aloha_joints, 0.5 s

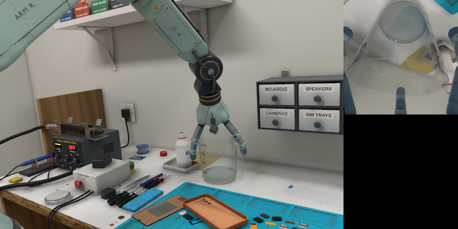R joints 19 37 93 32 29 -135, 583 -146 890, 34 11 -93, -2 99 11, 142, tips 0 -82 146, 71 41 147, -71 41 147. Torso joints 270. Camera -174 -573 1147, 78 60 -18, 60 -80 -9
[0.325, 0.648, 1.615, 0.559, 0.508, -2.351, 1.00, 0.000, -0.082, 0.146, 0.071, 0.041, 0.147, -0.071, 0.041, 0.147, 0.270]

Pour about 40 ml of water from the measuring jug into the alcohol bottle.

[0.324, 0.654, 1.611, 0.555, 0.507, -2.345, 0.89, 0.000, -0.070, 0.146, 0.060, 0.035, 0.147, -0.061, 0.035, 0.147, 0.270]
